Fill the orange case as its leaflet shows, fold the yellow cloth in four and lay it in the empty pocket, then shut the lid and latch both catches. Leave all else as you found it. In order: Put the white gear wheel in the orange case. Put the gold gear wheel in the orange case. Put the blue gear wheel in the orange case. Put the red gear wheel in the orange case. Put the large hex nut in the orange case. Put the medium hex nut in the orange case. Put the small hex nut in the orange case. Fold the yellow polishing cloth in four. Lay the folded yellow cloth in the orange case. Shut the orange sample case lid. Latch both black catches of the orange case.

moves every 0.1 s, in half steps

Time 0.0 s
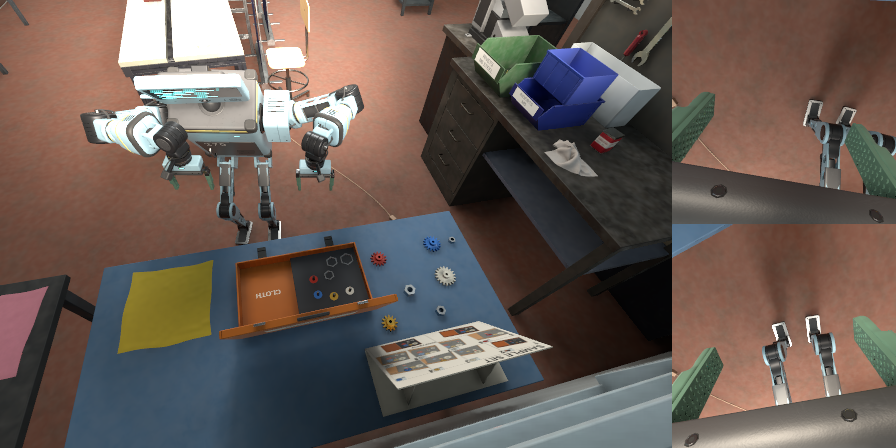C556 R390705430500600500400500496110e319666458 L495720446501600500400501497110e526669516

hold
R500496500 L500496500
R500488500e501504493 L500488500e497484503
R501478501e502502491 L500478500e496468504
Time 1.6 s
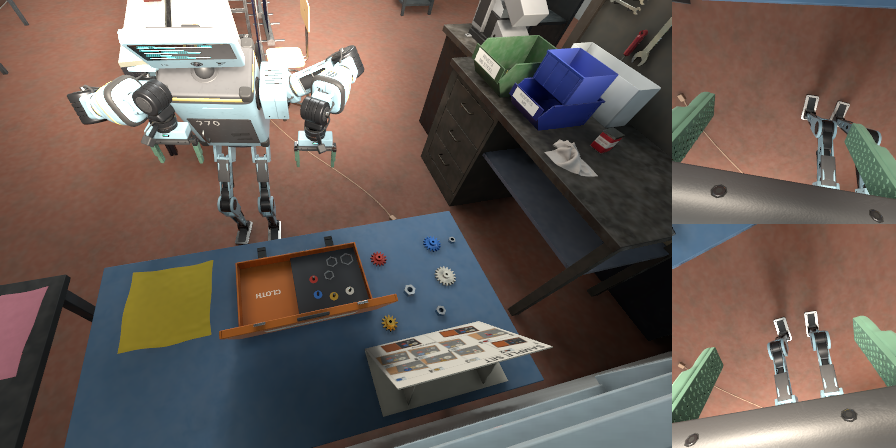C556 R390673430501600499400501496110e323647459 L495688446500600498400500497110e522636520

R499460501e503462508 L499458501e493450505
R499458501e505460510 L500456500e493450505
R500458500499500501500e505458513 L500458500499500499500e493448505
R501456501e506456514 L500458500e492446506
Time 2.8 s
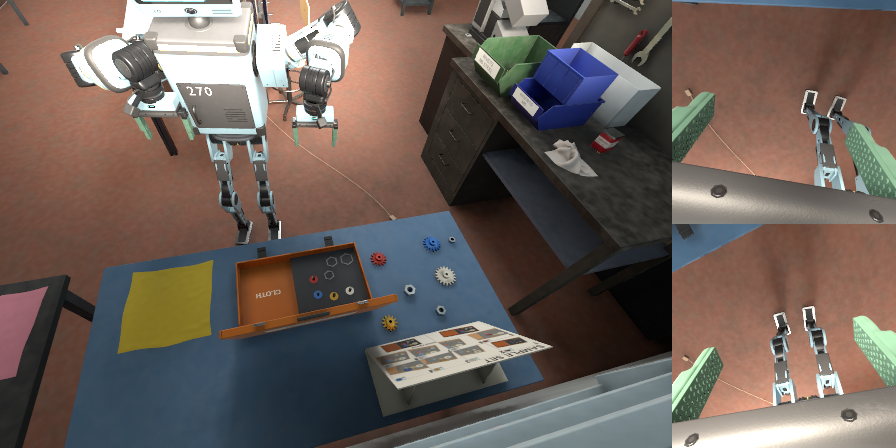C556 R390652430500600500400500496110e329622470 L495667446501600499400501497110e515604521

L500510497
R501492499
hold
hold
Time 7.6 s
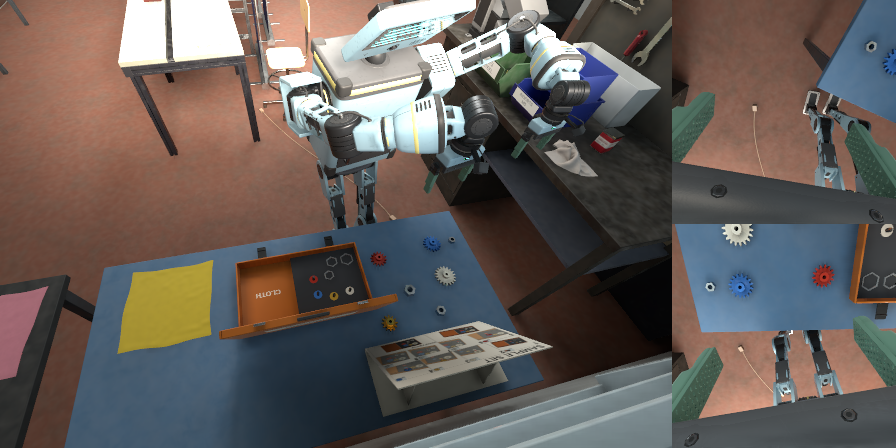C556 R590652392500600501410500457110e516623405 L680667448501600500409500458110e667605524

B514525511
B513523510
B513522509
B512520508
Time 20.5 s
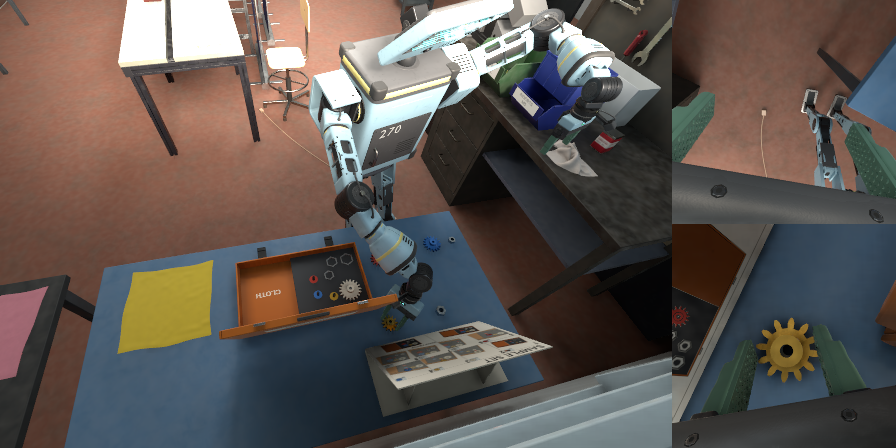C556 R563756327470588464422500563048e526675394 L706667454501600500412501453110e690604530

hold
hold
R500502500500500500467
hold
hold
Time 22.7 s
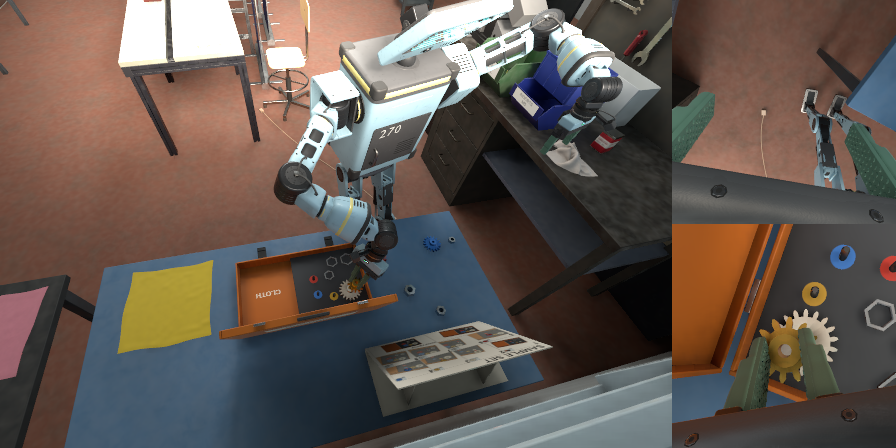C556 R528733352466588467431500572025e479658395 L705667454501600500412500453110e690605530

R417538486
R441538484500504500500e472504512
R470524491
R491506498
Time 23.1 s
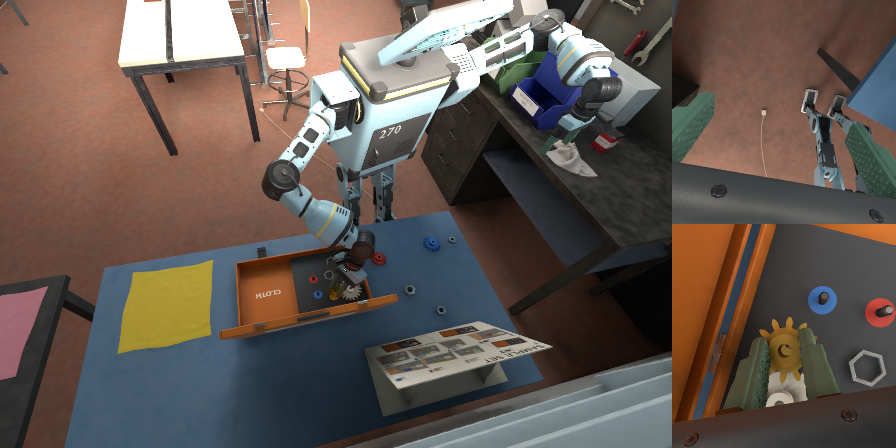C556 R515741349465589469433499574025e472660398 L705668454501600500412501453110e690605530

R500498500
hold
R500502500
R497514500499498501500
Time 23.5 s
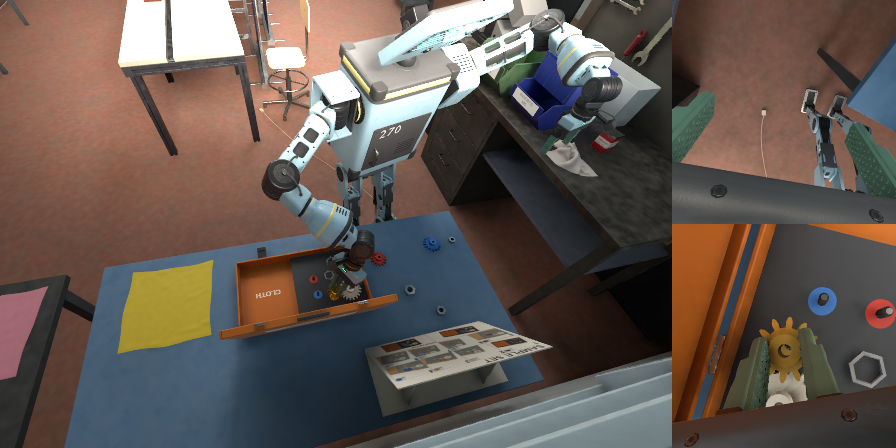C556 R515741349465588469433500574025e471660398 L706667454501600500412500453110e690605530

R497526500
R497528500
R500524500
R501524501
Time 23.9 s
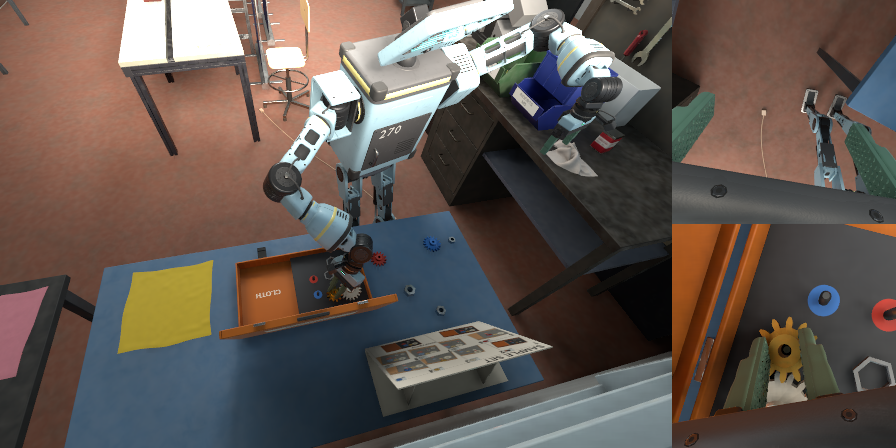C556 R514747349465588468432500574025e473662398 L706667454501600500412501453110e690605530

R501522501
R500512500
hold
hold
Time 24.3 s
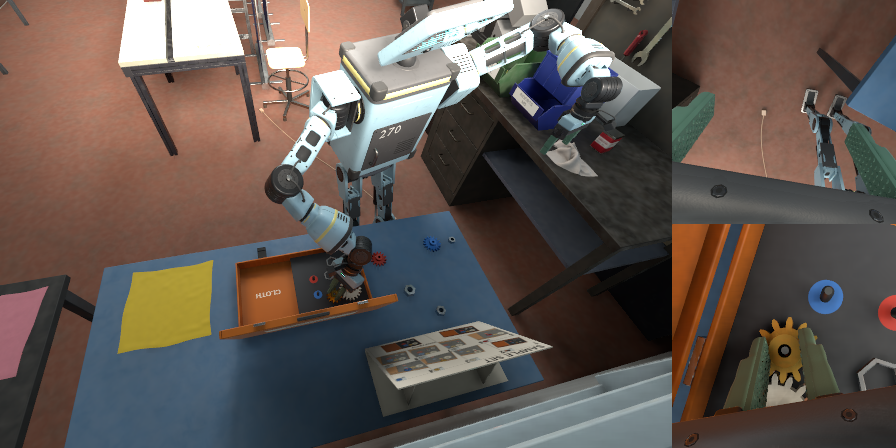C556 R514750349465588468432500574025e474664398 L706667454501600500412501453110e690605530

R501500501501500499511
R501498501
hold
hold
hold
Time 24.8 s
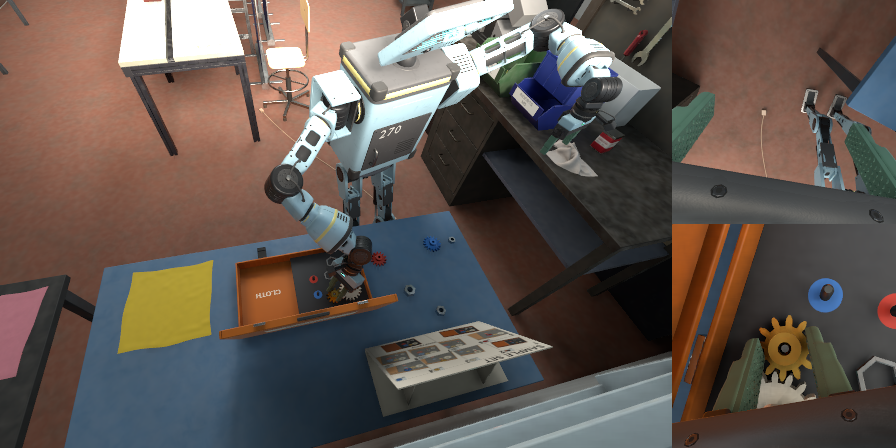C556 R514750349466588469432500573036e473663398 L706667454501600500412501453110e690605530

R501466501
R513438507500498500500
R546450527501492499500
R577478547507488498500
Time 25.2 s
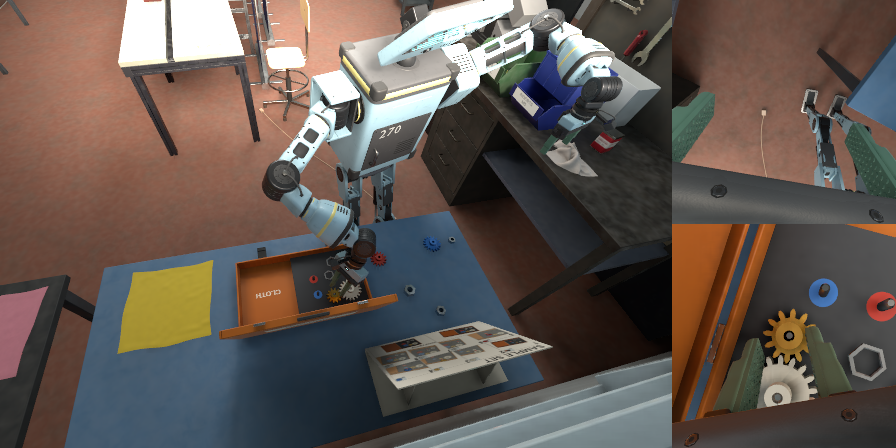C556 R519741352467589468430500572036e472660398 L705667454501600500412501453110e690605530

R591492554508486497500e547498478
R596496556508484497504
R596498559511480497500
R596496559514476497503
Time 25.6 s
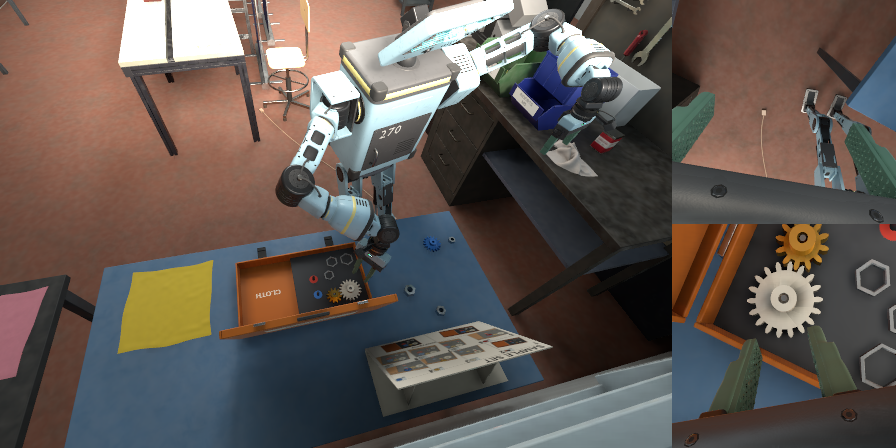C556 R540739364473592470421497562040e483661393 L706667454501600500412501453110e690605530

R594494557515472495500
R596494559515470495505
R594492557517468494500
R591492557517468494504e559498492
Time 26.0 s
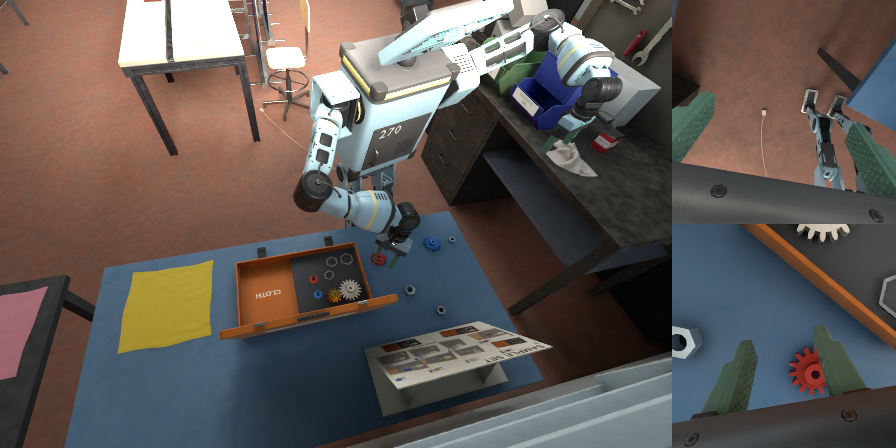C556 R561738377483596476409494542048e496662390 L706667454501600500412501453110e690605530

R590492556517468494500e562498495
R591492554517468494504e564502496
R591498557517468494500e566508499
R593504559517468494503
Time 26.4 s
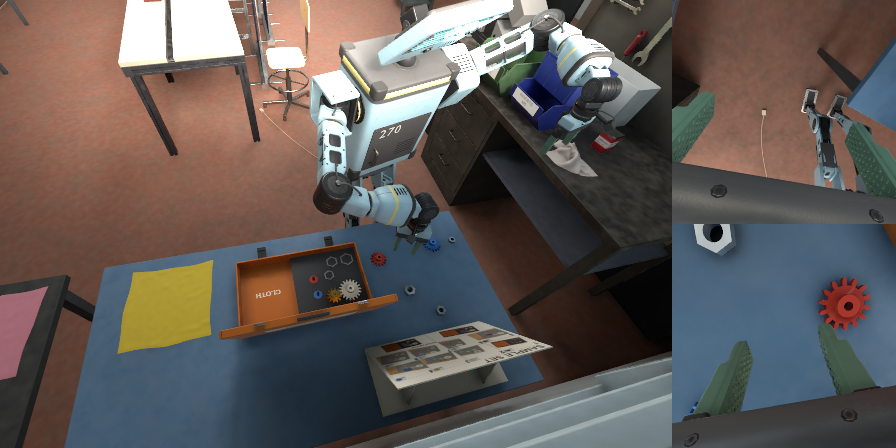C556 R581736389492599485402494517056e511662389 L706668454501600500412501453110e690605530

R594508557517470494500
R594514557515472495500
R594522554513476495500
R590530553510480495500
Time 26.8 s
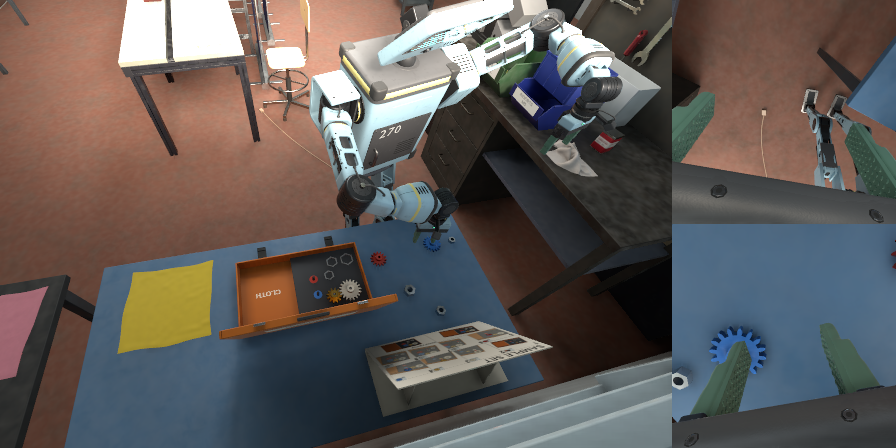C556 R602739402497600496400497496059e529667392 L706667454501600500412501453110e690605530

R575532542507484495500
R556528533506488497503
R530516517
hold
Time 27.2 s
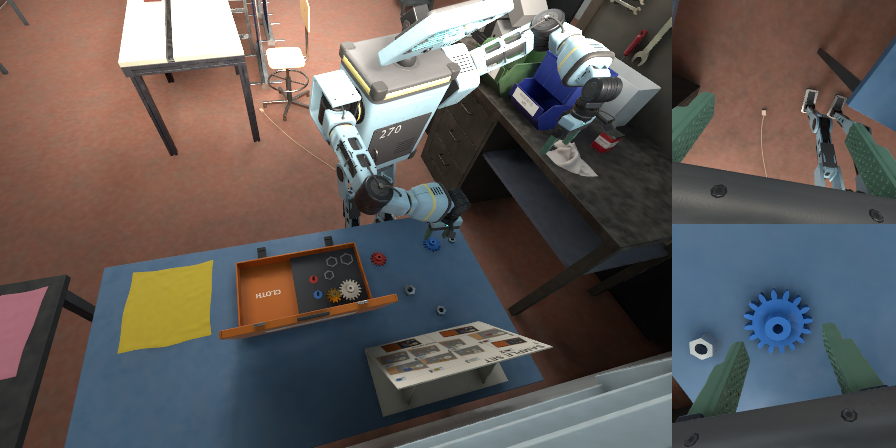C556 R615745409499600500401499487062e541672397 L706667454501600500412501453110e690605530

hold
hold
R500500500
hold
hold
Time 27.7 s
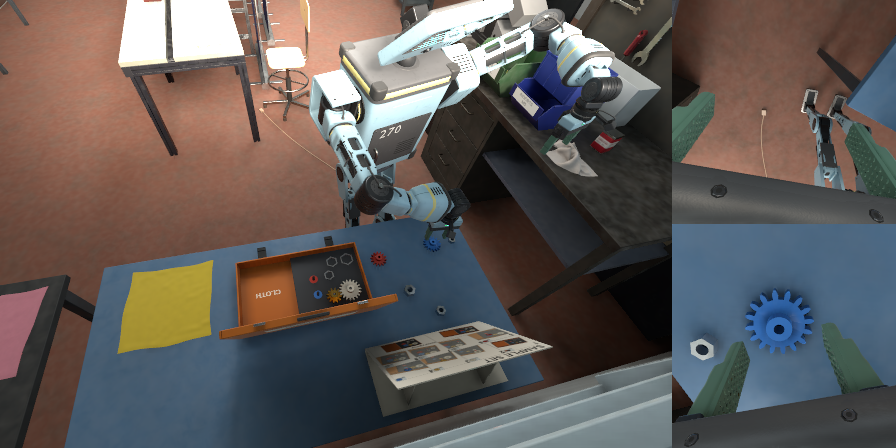C556 R615745409500600500401500487062e540672397 L706667454501600500412501453110e690605530

R504526501500500500487
R509550502500500500486
R507554504
R503542500
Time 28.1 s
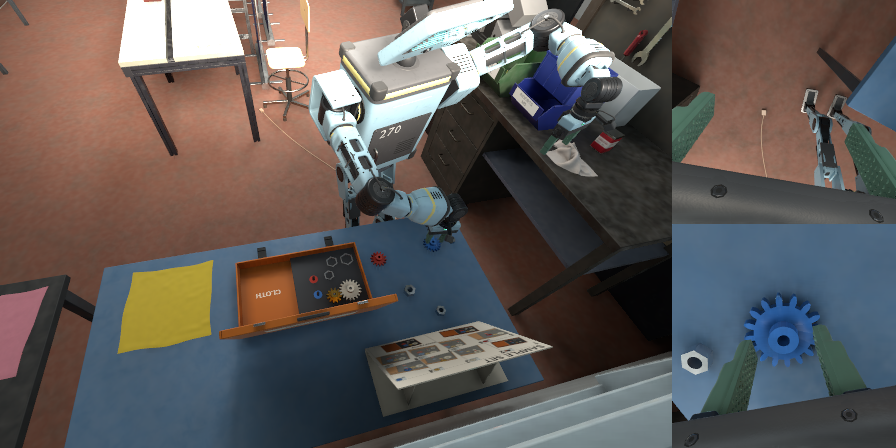C556 R616753409500600500401500487048e543676399 L706668454501600500412501453110e690605530

R500524500
hold
hold
R500500500500500500467
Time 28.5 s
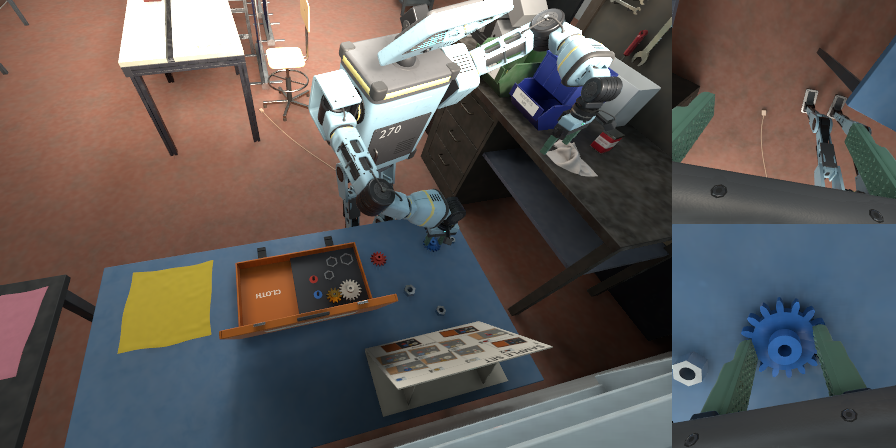C556 R616756410500600500401500487048e543678400 L705667454501600500412501453110e690605530

hold
hold
hold
hold
hold
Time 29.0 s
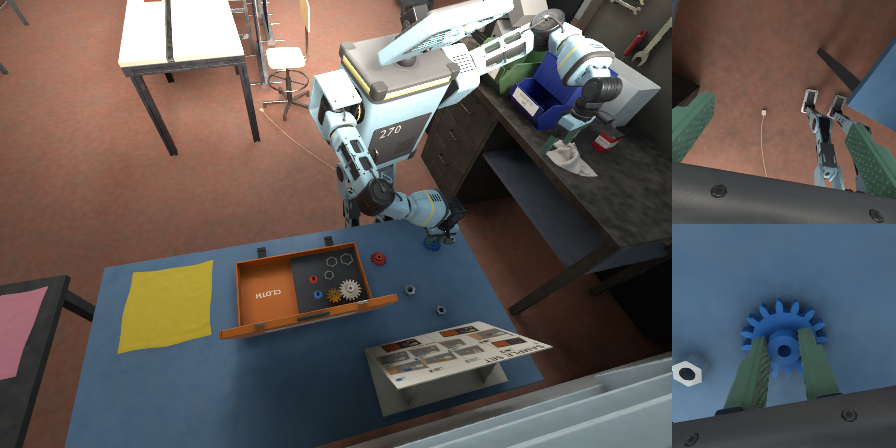C556 R616756410500600500401500487025e543678400 L706667454501600500412501453110e690605530

R494470497
R486442492
R460436479
R429448470
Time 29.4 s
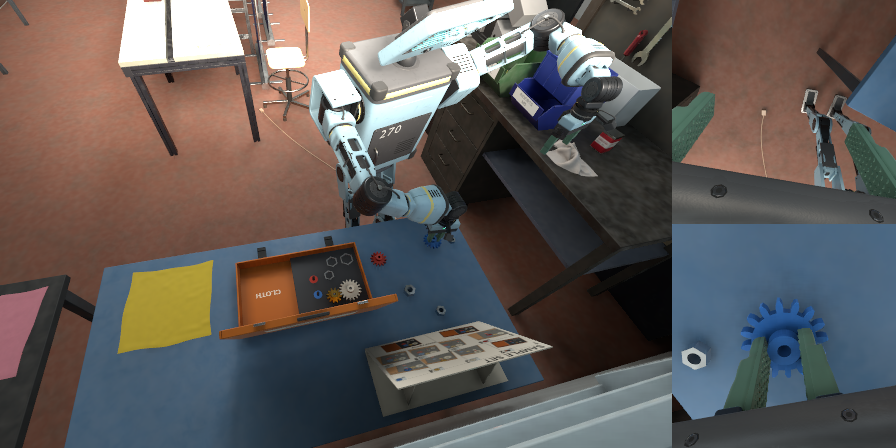C556 R612747407500600499401500487025e537672396 L706667454501600500412500453110e690605530

R416454464500498500500
R414458461
R414466461501498501500
R412472460
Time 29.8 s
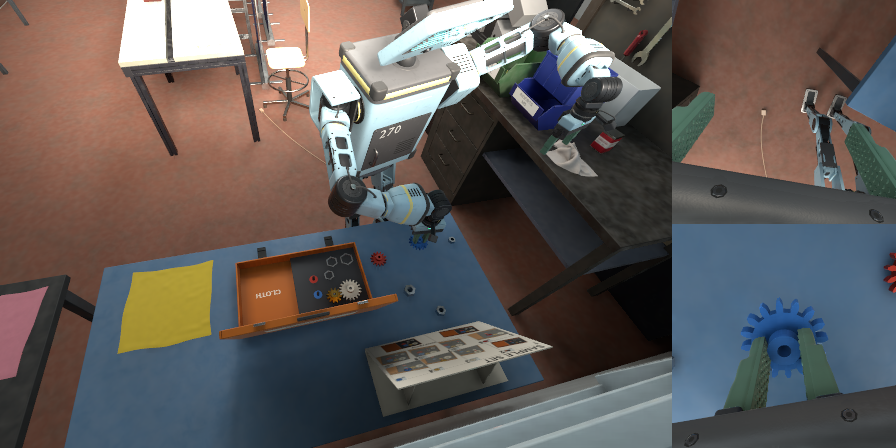C556 R593738399500600499401500485025e517666390 L706667454501600500412500453110e690605530

R411478455501498501500
R409482454
R409488454500498500500e411478505
R409490454
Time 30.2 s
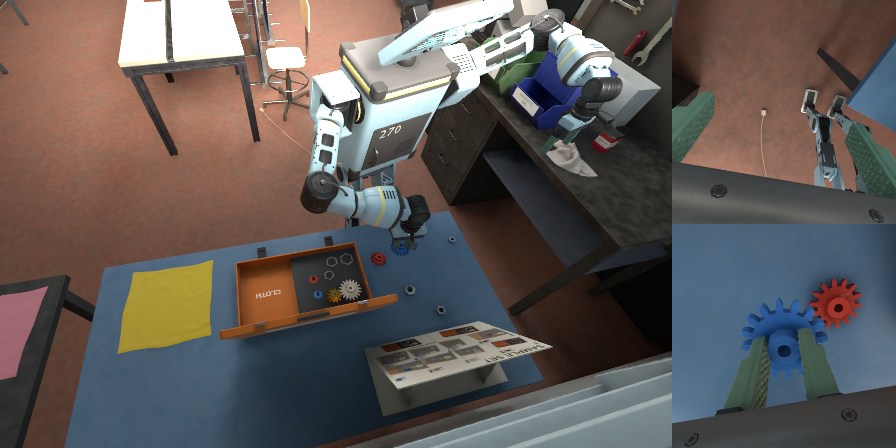C556 R573734389500600500401500484025e497661390 L706667454501600500412500453110e690605530

R409492454501498501500
R410494453501498501500
R410494453500498500500
R410496453499496501500
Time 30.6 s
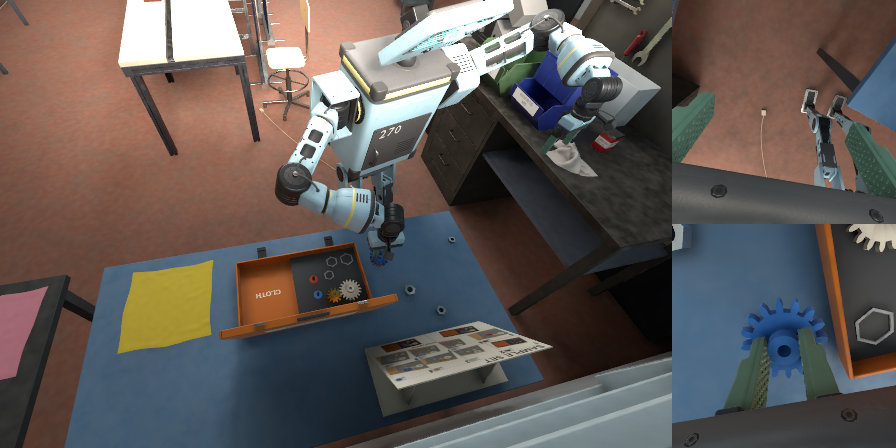C556 R552732379501600500402501482025e479659395 L706667454501600500412500453110e690605530

R409496451
R410498453500498500500
R408502453500498500500
R408508453e454490529
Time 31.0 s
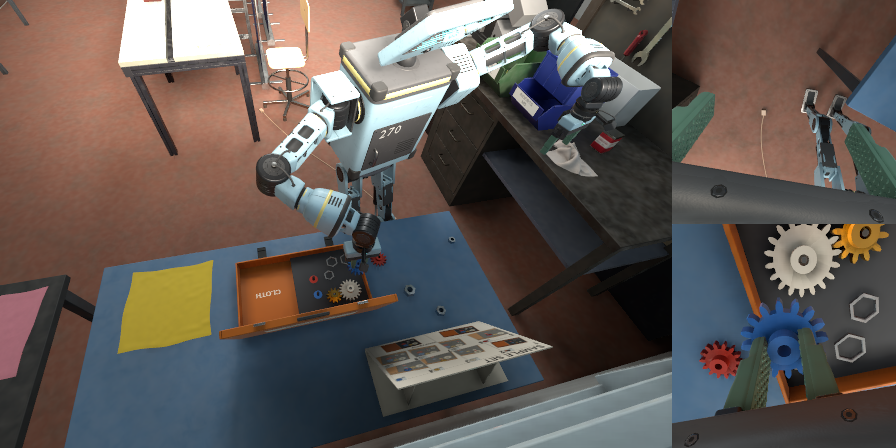C556 R532732368500600500402500480025e465658402 L706667454501600500412500453110e690605530

R412512451501498501500
R413516452
R415526454500498500500
R418530454
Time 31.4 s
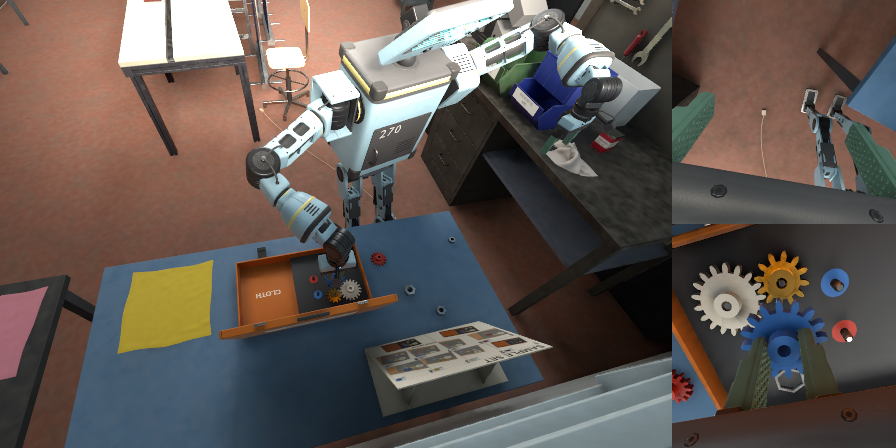C556 R513736358500600501402501479025e458657407 L706668454501600500412500453110e690605530

R431530460
R446526470499500501500
R471514484
R491504495
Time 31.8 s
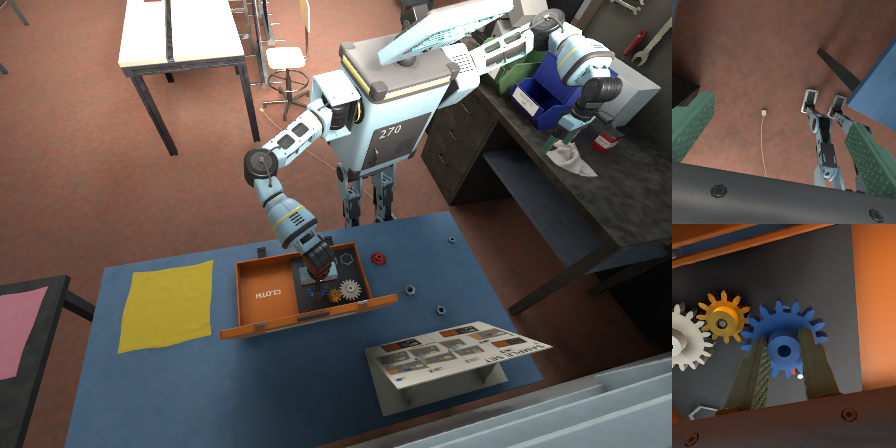C556 R501741351500600500402500478025e456659408 L705667454501600500412501453110e690605530

hold
hold
R503516500500498500500
R504530501
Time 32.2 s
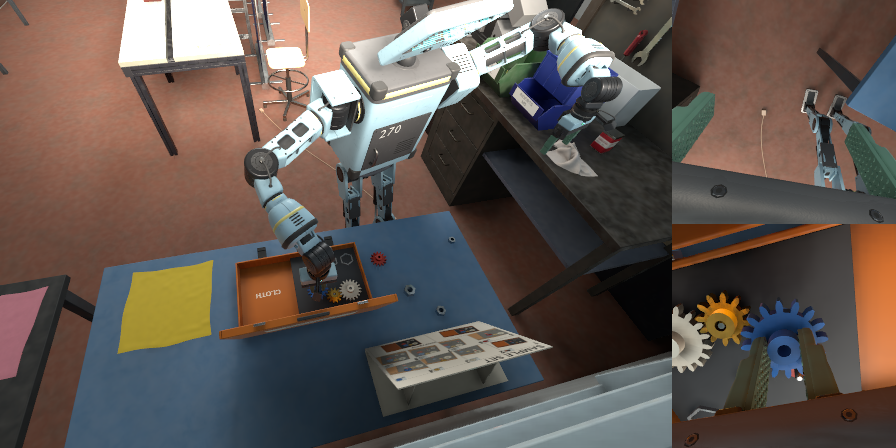C556 R501743351500600500402500478025e457659408 L706667454501600500412500453110e690604530

R503530500
R501524499
R500524500
R499522501
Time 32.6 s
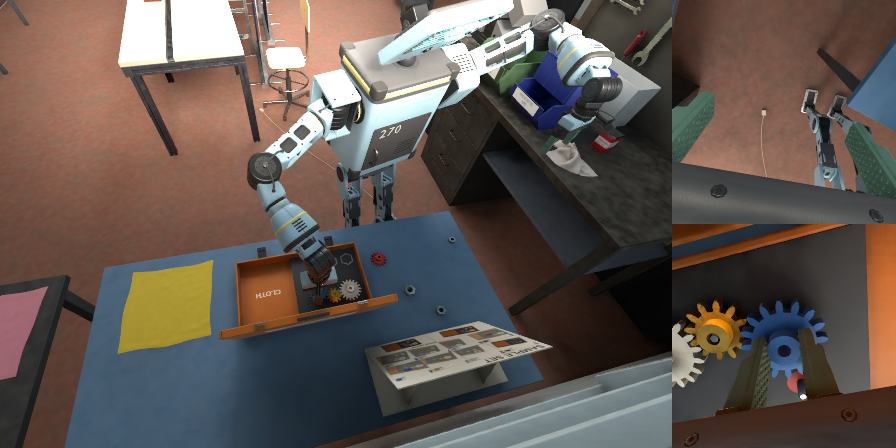C556 R501749351500600500403500478025e459661407 L706667454501600500412501453110e690605530

R500514500
hold
R501500501
hold
R500500500500500500511
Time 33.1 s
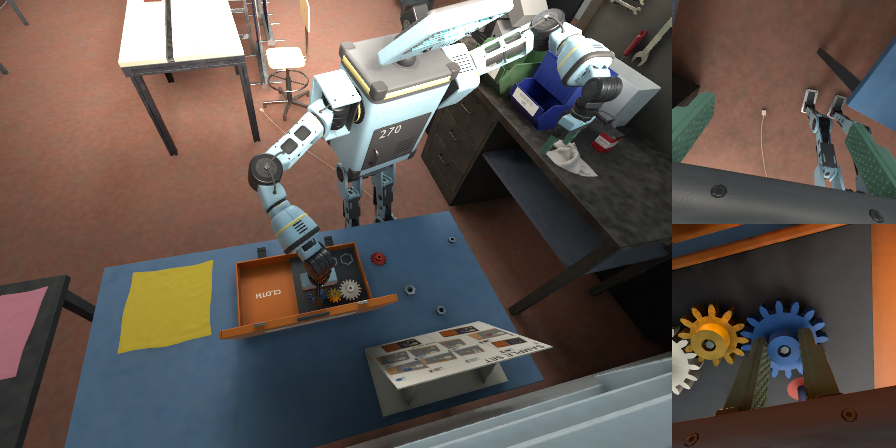C556 R501751351500600500403500478025e459662407 L706667454501600500412501453110e690605530

R500498500
R500496500
hold
hold
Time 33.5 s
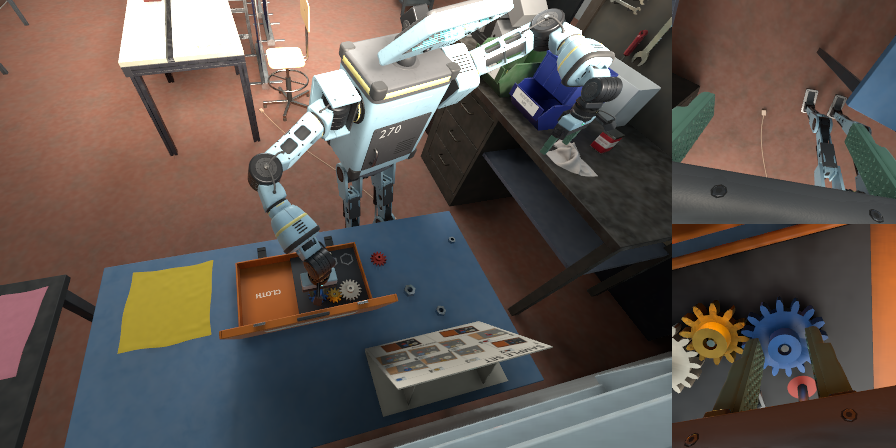C556 R501750351500600500403500478036e459662407 L706667454501600500412501453110e690605530

hold
R501472501
R510446507
R535450524e493478502
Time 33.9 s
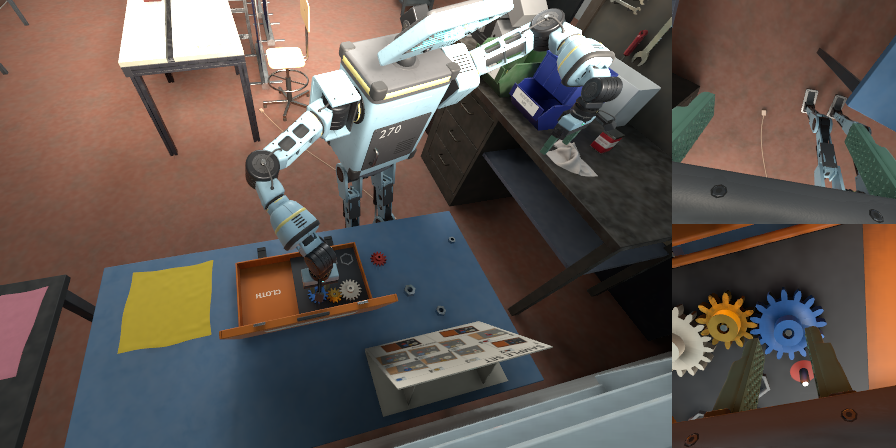C556 R503743352500600499403500478036e457660408 L705667454501600500412501453110e690604530

R561470543500502500503
R577486552500504500500
R583492555500504500505
R583492555501506499500
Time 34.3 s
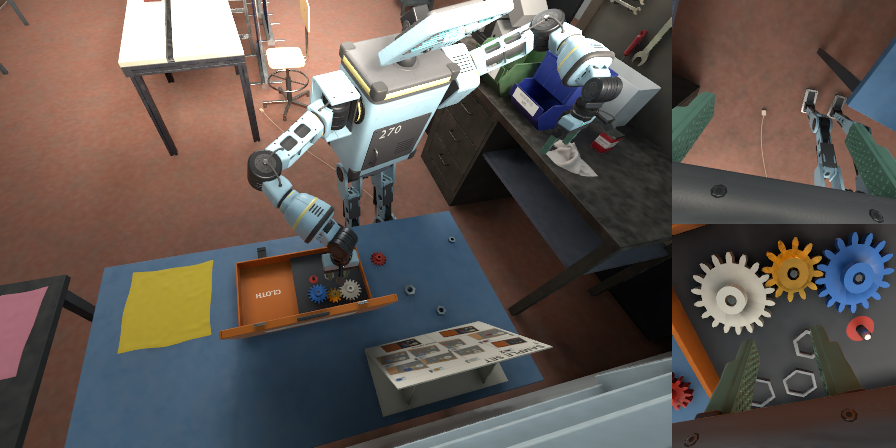C556 R520739364500600499402500480044e459658406 L706667454501600500412501453110e690605530

R581490553501508499509
R581488553500510500500
R584488553500510500506e544498473
R583496552500510500500
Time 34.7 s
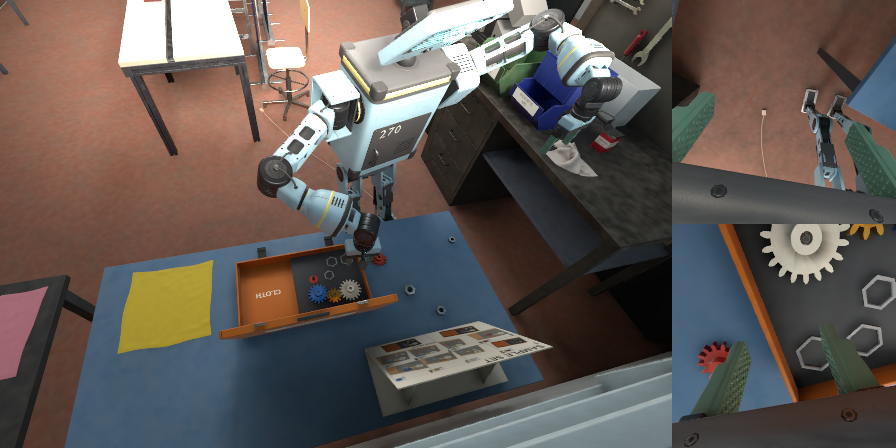C556 R538737375500600499401500488059e467659401 L705667454501600500412501453110e690605530

R580508552500508500500
R576522554501506499500
R574530552501504499500
R560532544500504500500
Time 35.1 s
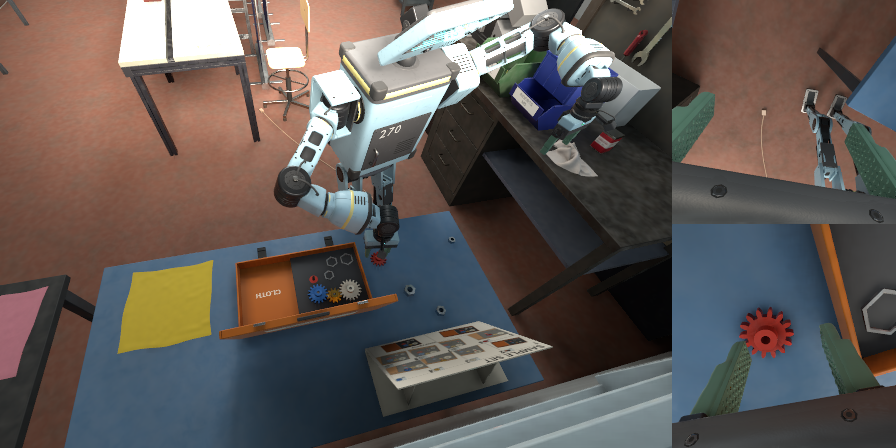C556 R555742387500600500400500492059e480663395 L706667454501600500412501453110e690605530

R545528534500502500503
R523516519
hold
R500500500
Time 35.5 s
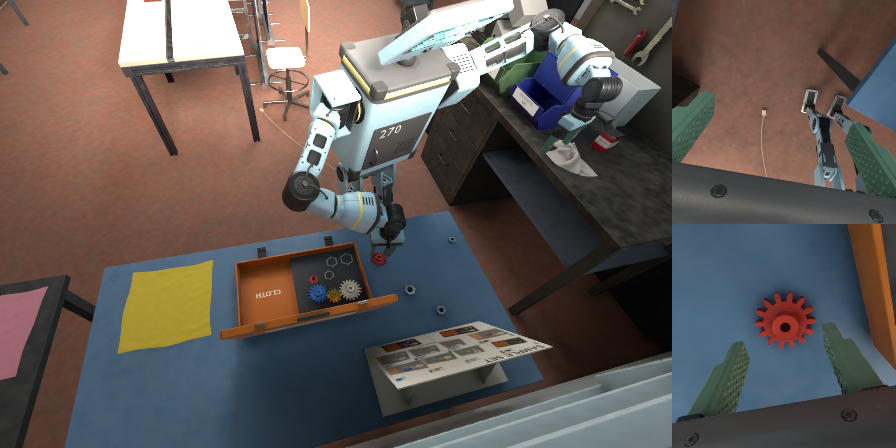C556 R559745390500600500400500493062e486666394 L706667454501600500412501453110e690605530

hold
hold
hold
R499526501500500500487
R497552503500500500486e510518501
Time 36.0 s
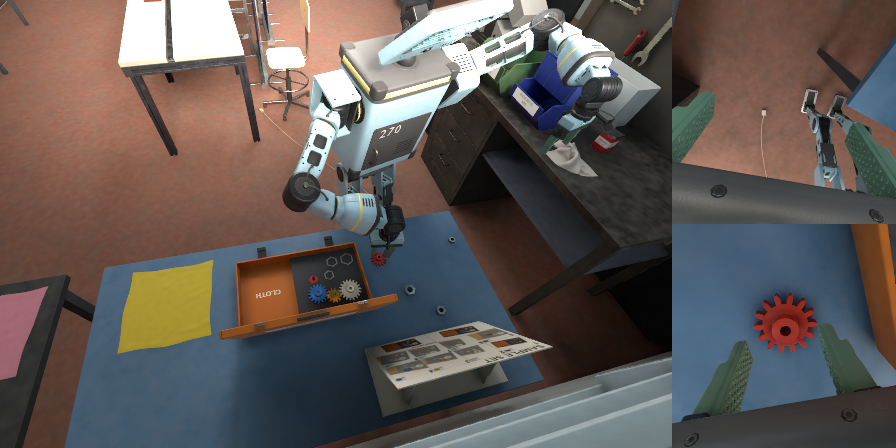C556 R559749391500600500400500493050e486667394 L706667454501600500412500453110e690604530

R499554501
R500542500
R500524500
hold
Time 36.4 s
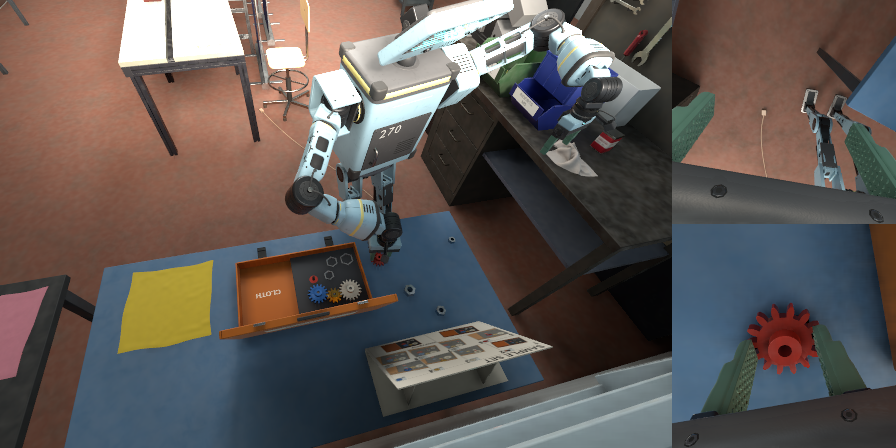C556 R559756390500600500400500493048e488671394 L706667454501600500412501453110e690605530

R500500500
R500500500500500500467
hold
R500500500
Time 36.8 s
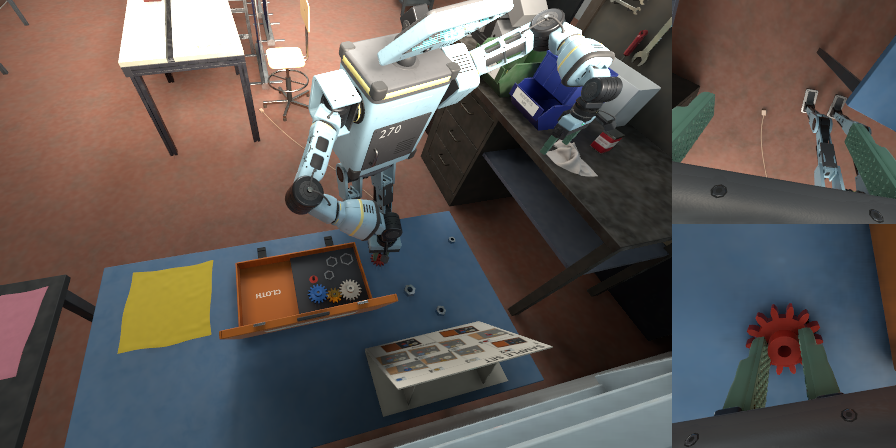C556 R559756390500600500400500493025e488671394 L706667454501600500412500453110e690605530

hold
hold
hold
R500470500
R496438499
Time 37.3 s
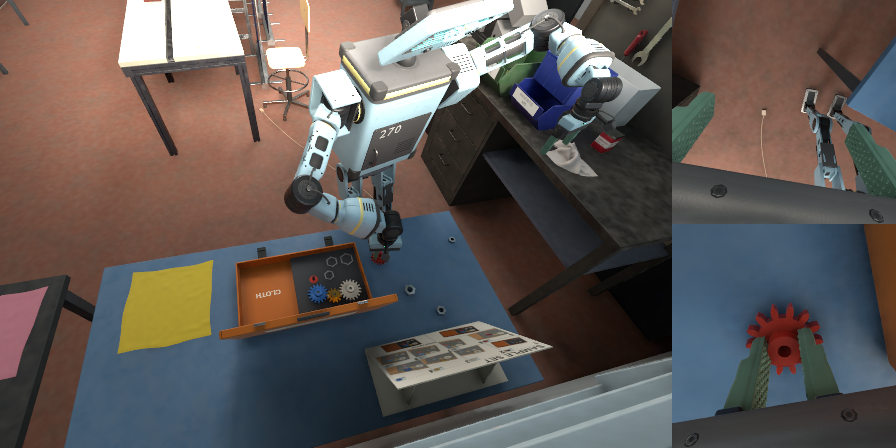C556 R559752390500600500400500493025e488670394 L706667454501600500412501453110e690605530

R474426490
R448430482500498500500
R430440476500496500500
R418452471501496501500
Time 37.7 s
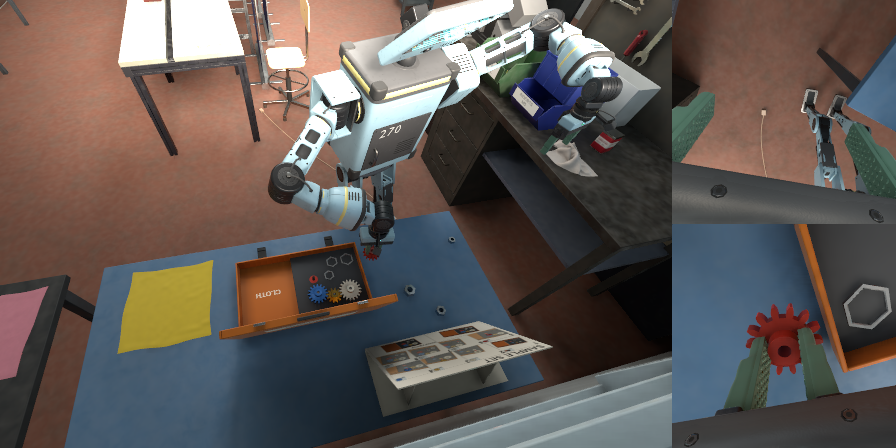C556 R547737386500600500400500491025e475662397 L706667454501600500412500453110e690605530

R411468467501494501500
R408478464500492500500
R408488464500492500500
R407494463501492501500
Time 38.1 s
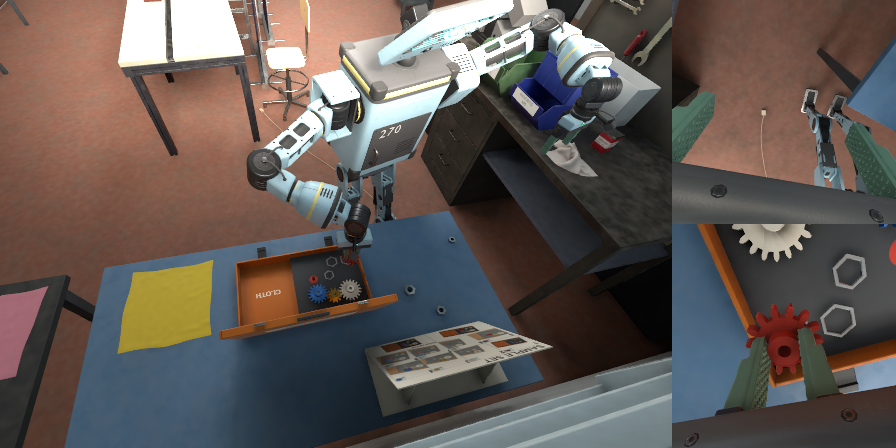C556 R526733378500600500401500485025e459658406 L706667454501600500412500453110e690605530

R408502461501492501500
R408510461500492500500
R408520461499492501500
R415526462499494501500
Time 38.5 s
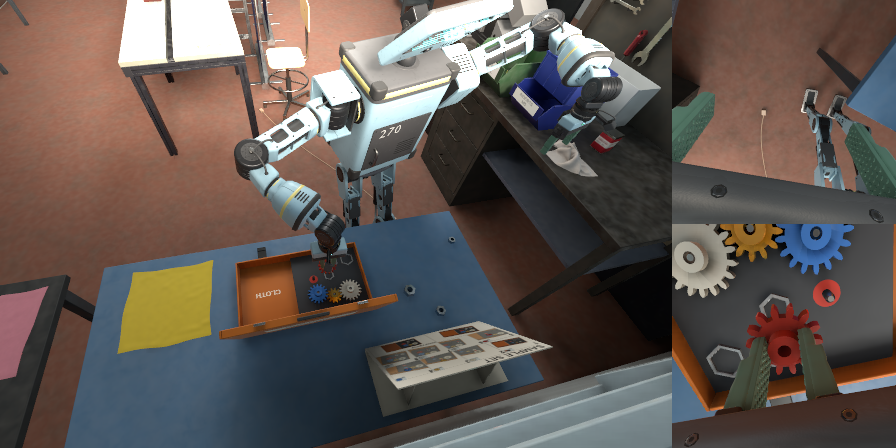C556 R506736370500600500402500479025e449656415 L706667454501600500412500453110e690605530

R431530466500496500500
R448530474
R473518485
hold
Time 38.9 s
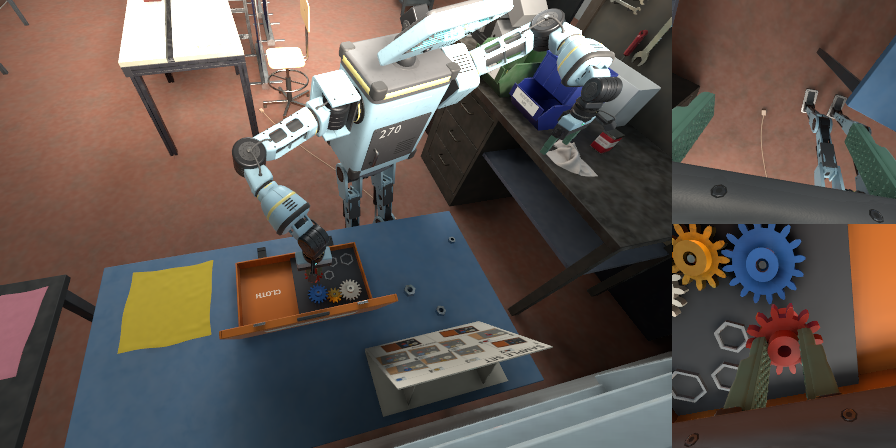C556 R497741365500600500402500478025e447657417 L705667454501600500412501453110e690605530

hold
hold
R500512500
R499524499
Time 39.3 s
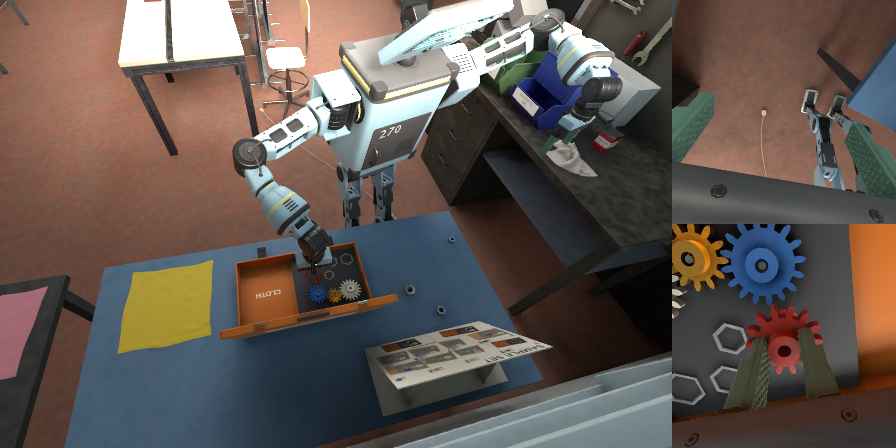C556 R497743365500600500402500478025e447657417 L706667454501600500412500453110e690604530

R500526500e508500491
R500522500
R500516500
R499518501
